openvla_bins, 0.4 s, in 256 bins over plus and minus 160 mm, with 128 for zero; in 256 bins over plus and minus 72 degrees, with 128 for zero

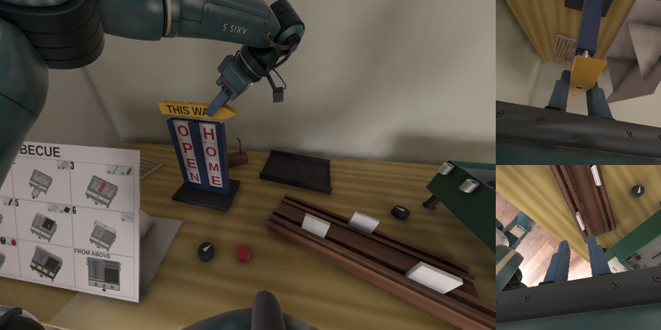R 315 -30 184, -1 81 58, 66 -43 61, 26. L -83 -139 409, -68 46 56, -26 57 -78, 23. Base. Head 5 36. Camera 1188, 0 -81 -59

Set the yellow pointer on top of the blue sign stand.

128 128 128 128 128 128 59 128 131 130 128 128 128 1 128 128 128 128 128
